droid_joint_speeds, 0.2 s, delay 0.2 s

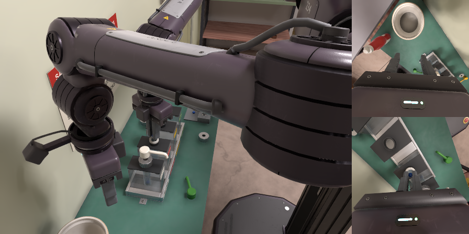R joints 96 -6 -111 73 -71 12 111, 470 85 884, 0 0 -100, -86 50 0, 9. L joints 124 59 -127 97 -81 15 -16, 482 364 994, 0 0 -100, 65 -76 0, 51. Torso joints 729. Base. Camera 285 657 1434, 16 -76 -63, -98 -21 0

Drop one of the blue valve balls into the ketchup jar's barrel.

[-0.02, 0.01, -0.01, 0.01, 0.01, -0.02, 0.00, 0.94, 0.00, 0.00, 0.00, 0.00, 0.00, 0.00, 0.00, 0.53, 0.000, 0.000, 0.000, 0.00]
